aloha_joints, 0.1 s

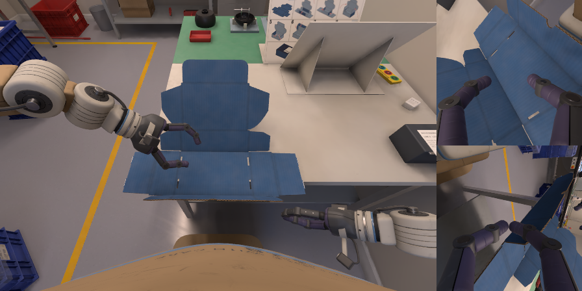R joints 16 81 -73 135 -7 -4 34, 206 -183 832, 25 77 -59, 19 56 81, 0, tips 0 -9 145, 0 7 145. L joints 92 45 -106 117 -32 10 119, 348 74 925, -1 -72 -69, -73 47 -49, 50, tips 0 33 146, 0 -33 147. Torso joints 481. Base. Head 0 56. Camera 92 -1 1338, 56 0 -83, 0 -100 0
[1.614, 0.785, -1.851, 2.034, -0.561, 0.172, 2.079, 0.40, 0.000, 0.033, 0.146, 0.000, -0.033, 0.147, 0.271, 1.413, -1.272, 2.364, -0.123, -0.066, 0.593, 0.00, 0.000, -0.009, 0.145, 0.000, 0.007, 0.145, 0.481, 0.000, 0.000, 0.000, 0.000, 0.979]

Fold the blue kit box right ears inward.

[1.572, 0.692, -1.813, 1.977, -0.617, 0.116, 2.447, 0.40, 0.000, 0.034, 0.146, 0.000, -0.033, 0.147, 0.272, 1.413, -1.272, 2.364, -0.123, -0.064, 0.591, 0.05, 0.000, -0.012, 0.146, 0.000, 0.011, 0.146, 0.481, 0.000, 0.000, 0.000, 0.002, 0.978]
